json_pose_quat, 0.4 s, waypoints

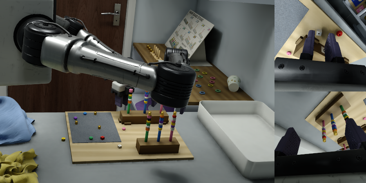R 491 -199 246, 0 0 -100, -70 71 0, 94. L 488 200 70, 0 0 -100, 93 36 0, 24. Base. Camera -179 -1295 831, 41 82 -39, 91 -40 11
{"right": {"position": [0.491, -0.199, 0.246], "rotation": [0.002, -0.380, 0.925, -0.002], "gripper": 0.094}, "left": {"position": [0.488, 0.200, 0.070], "rotation": [0.002, -0.567, -0.824, -0.001], "gripper": 0.024}, "base": [0.000, 0.000, 0.000]}

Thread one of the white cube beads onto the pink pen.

{"right": {"position": [0.491, -0.199, 0.247]}, "left": {"position": [0.488, 0.200, 0.025], "rotation": [0.001, -0.571, -0.821, -0.001]}}
